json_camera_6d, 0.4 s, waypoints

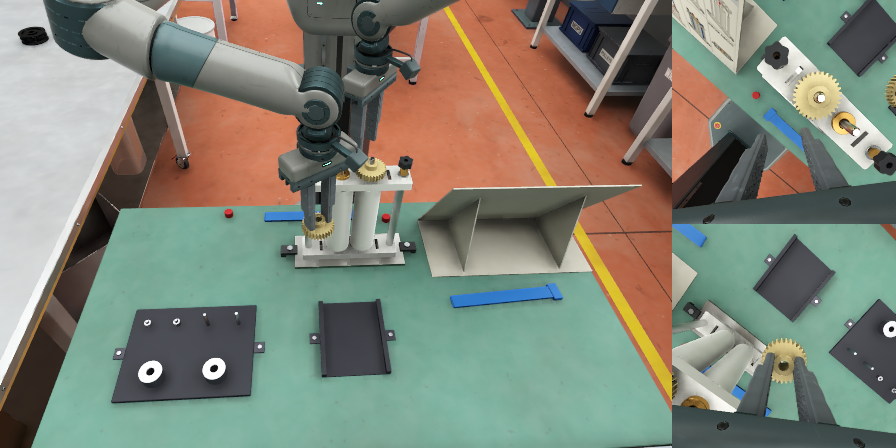R -34 -10 816, -4 67 74, -82 41 -41, 26. L 60 -178 912, -4 67 74, -57 59 -57, 46. Base. Camera 1602, 4 -67 -74
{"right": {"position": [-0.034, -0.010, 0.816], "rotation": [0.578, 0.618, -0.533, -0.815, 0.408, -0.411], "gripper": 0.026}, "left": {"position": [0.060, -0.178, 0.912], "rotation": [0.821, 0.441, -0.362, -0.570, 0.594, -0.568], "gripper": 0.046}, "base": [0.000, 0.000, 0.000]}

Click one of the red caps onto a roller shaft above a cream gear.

{"right": {"position": [-0.022, -0.138, 0.802], "rotation": [0.846, 0.416, -0.333, -0.532, 0.619, -0.578], "gripper": 0.000}, "left": {"position": [0.097, -0.130, 1.033], "rotation": [0.834, 0.429, -0.347, -0.550, 0.606, -0.574], "gripper": 0.046}, "base": [0.000, 0.000, 0.000]}
